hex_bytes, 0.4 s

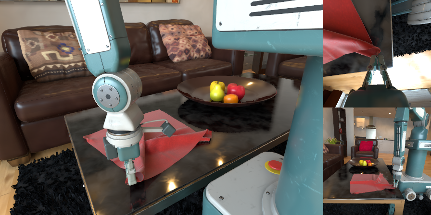R -82 297 327, 0 100 0, 38 0 -92, 2. Base. Camera 790, -2 38 92, 100 5 0

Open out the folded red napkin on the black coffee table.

67288992A8077EE918FFF800800800
